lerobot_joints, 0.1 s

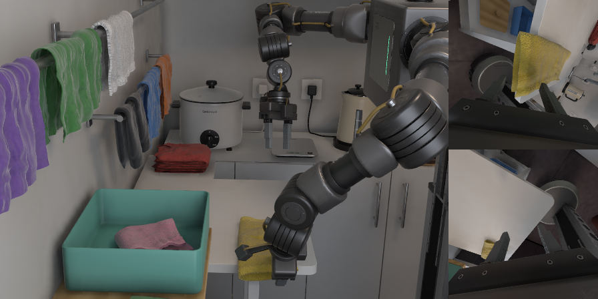R joints 90 39 -107 134 -59 -12 50, 369 -160 130, 0 31 -95, -77 -61 -19, 60. L joints 67 69 -110 96 -30 30 -63, 392 359 20, 0 -72 -70, 0 -70 72, 70. Torso joints 841. Base. Camera 497 1540 645, 2 -95 -30, -100 -2 1
{"right_j1.pos": 89.9, "right_j2.pos": 39.2, "right_j3.pos": -107.3, "right_j4.pos": 134.3, "right_j5.pos": -58.9, "right_j6.pos": -12.4, "right_j7.pos": 50.2, "right_grip.pos": 54, "left_j1.pos": 67.3, "left_j2.pos": 69.0, "left_j3.pos": -110.5, "left_j4.pos": 95.8, "left_j5.pos": -29.7, "left_j6.pos": 30.1, "left_j7.pos": -63.0, "left_grip.pos": 64, "t1.pos": 840.7, "forward.pos": 0.0, "left.pos": 0.0, "turn_left.pos": 0.0}

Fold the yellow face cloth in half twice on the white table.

{"right_j1.pos": 89.9, "right_j2.pos": 39.2, "right_j3.pos": -107.3, "right_j4.pos": 134.2, "right_j5.pos": -58.9, "right_j6.pos": -12.4, "right_j7.pos": 50.2, "right_grip.pos": 54, "left_j1.pos": 63.4, "left_j2.pos": 66.9, "left_j3.pos": -110.3, "left_j4.pos": 92.3, "left_j5.pos": -25.6, "left_j6.pos": 32.4, "left_j7.pos": -64.0, "left_grip.pos": 54, "t1.pos": 840.8, "forward.pos": 0.0, "left.pos": 0.0, "turn_left.pos": 0.0}
